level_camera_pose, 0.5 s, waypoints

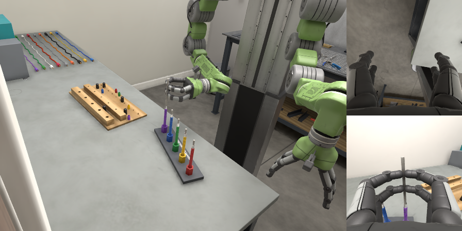R 8 452 878, -93 0 -38, -38 0 93, 1, tips 18 -9 130, 18 8 130, -18 8 130, -18 -9 130. L 379 494 469, 0 100 0, -76 0 65, 126, tips 18 74 147, 18 -74 147, -18 -74 147, -18 74 147. Base. Camera 670, 4 54 84, 100 -8 0
R502613470407500462462500593001t500500500i500500500m500500500r500500500 L595623367500600500424500565126t500500500i500500500m500500500r500500500 B500500500

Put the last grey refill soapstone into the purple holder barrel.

R502620470407500462462500593001t500504498i500492495m500491494r500511493
